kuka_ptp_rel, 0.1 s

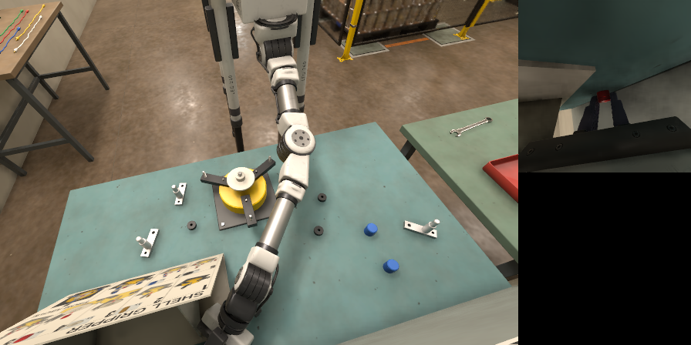R joints 1 74 79 38 87 29 26, 1006 -382 19, 53 -65 -55, 77 63 1, 21. Torso joints 644. Base. Camera 998 -224 679, -58 10 -81, 24 97 -5

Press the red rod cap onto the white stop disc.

GRIP(0.0)
